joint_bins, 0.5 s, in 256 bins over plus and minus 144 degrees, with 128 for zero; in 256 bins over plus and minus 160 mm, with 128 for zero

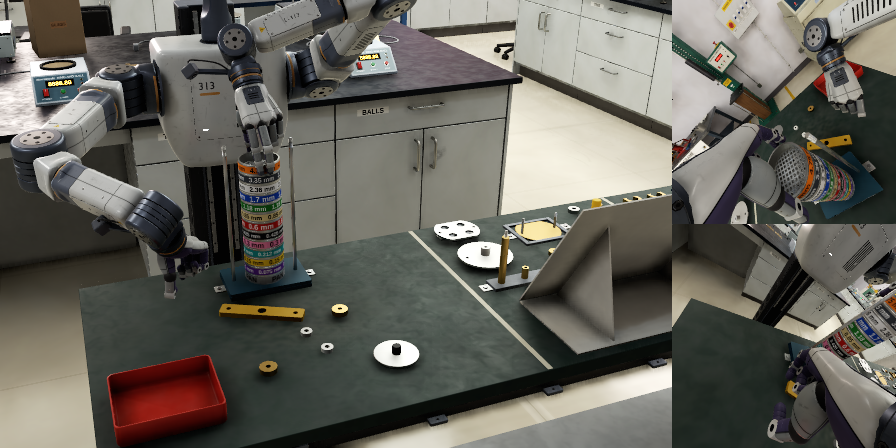R joints 83 33 -88 68 120 -104 -115, 533 -189 90, -2 1 -100, -89 45 2, 22, tips 17 21 106, 17 73 108, 6 44 74, -10 40 66, -22 39 60. L joints 132 16 -102 122 90 -83 103, 409 -3 275, 0 9 -100, -100 -2 0, 96, tips 15 9 124, 24 -102 125, 6 -102 125, -10 -41 64, -22 -40 57. Torso joints 599. Base. Camera 1772 -300 800, -85 29 -43, 32 95 -1

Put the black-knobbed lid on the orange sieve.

128 128 128 128 128 128 128 60 128 128 128 128 128 128 128 128 128 128 128 128 128 128 128 128 133 127 120 128 129 116 182 128 115 128 128 140 128 128 141 128 128 128 129 128 129 129 128 128 128 128
